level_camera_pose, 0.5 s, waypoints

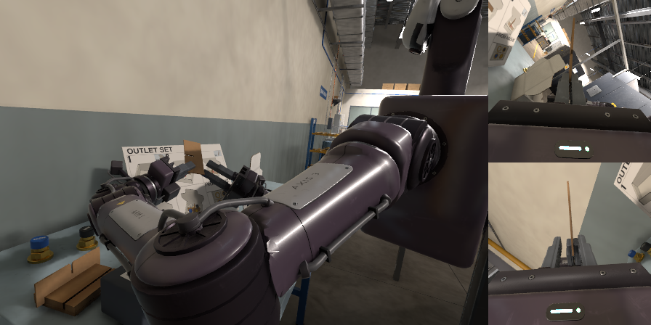R -83 145 648, -90 -44 3, -39 81 44, 26. L -132 139 625, 49 -22 84, 38 -82 -43, 2. Base. Camera 391, 1 18 98, 100 -8 0
R479536412410456503461581544026 L467535406549478584538418457002 B500500500

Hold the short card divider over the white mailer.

R474534412410456503462582543010 L467535406549478584538418456000
